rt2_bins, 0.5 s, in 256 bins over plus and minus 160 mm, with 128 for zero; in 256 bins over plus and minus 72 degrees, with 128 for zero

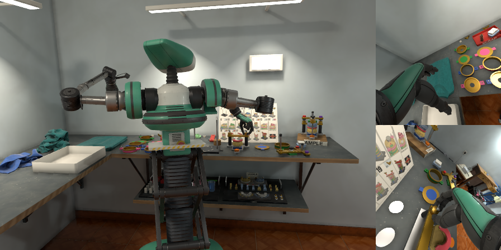R 313 -503 105, 0 0 -100, -47 -88 0, 15, tips 15 31 124, 24 64 125, 6 57 123, -10 43 56, -22 42 51. L 398 333 335, 0 1 -100, -100 -1 0, 96, tips 15 12 123, 21 -106 124, 4 -106 125, -13 -107 122, -28 -104 102. Base. Camera -1461 141 523, 97 -14 -19, -15 -99 -3

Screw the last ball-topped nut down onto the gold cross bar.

0 127 130 135 128 128 202 180 127 119 129 128 136 129 128 137 130 128 128 130 127 128 129 128 128 128 128 128 128 0 128 128 128 128 128 128 128 128 128 128 128 128 128 128 128 128 128 128
